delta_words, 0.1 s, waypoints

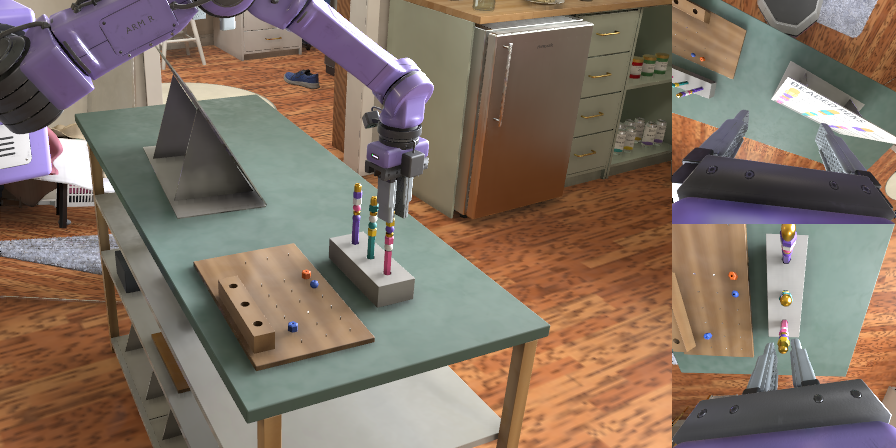R 115 556 1163, 0 100 0, 78 0 62, 22. L -221 318 1485, 0 100 0, -63 0 77, 94. Base. Camera 721, 2 45 89, 100 -4 0

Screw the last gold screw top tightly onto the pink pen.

R right 1 away 2 ccw 28 close 1 L down 1 tipaway 0 B500501500
